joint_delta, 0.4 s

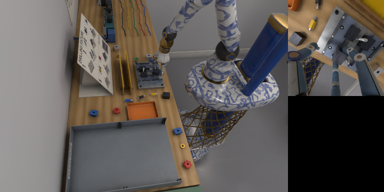R joints 4 20 -21 139 41 22 27, 370 -102 71, 14 8 -99, 1 -100 -8, 64, tips 0 -61 147, 26 14 153, -26 13 153. Torso joints 590. Base. Camera 650 692 910, -16 -59 -79, -98 17 7

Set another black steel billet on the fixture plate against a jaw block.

R518507521509528480471485t500500500i492498498m509498498
